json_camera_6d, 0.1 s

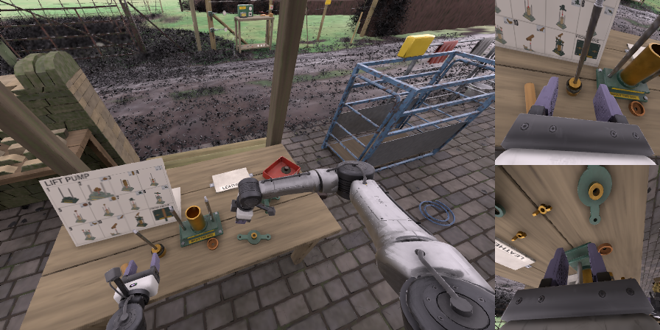R -27 204 690, -20 66 72, 1 74 -67, 35. L -335 320 561, -29 -40 87, 95 -24 21, 59. Base. Camera 1521, 0 -67 -74
{"right": {"position": [-0.027, 0.204, 0.690], "rotation": [0.981, 0.127, 0.149, 0.007, 0.739, -0.674], "gripper": 0.035}, "left": {"position": [-0.335, 0.320, 0.561], "rotation": [-0.122, -0.887, -0.446, 0.949, -0.236, 0.209], "gripper": 0.059}, "base": [0.000, 0.000, 0.000]}

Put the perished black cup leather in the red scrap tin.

{"right": {"position": [-0.026, 0.203, 0.690], "rotation": [0.981, 0.127, 0.149, 0.007, 0.739, -0.674], "gripper": 0.035}, "left": {"position": [-0.342, 0.335, 0.610], "rotation": [-0.122, -0.886, -0.446, 0.949, -0.236, 0.209], "gripper": 0.048}, "base": [0.000, 0.000, 0.000]}
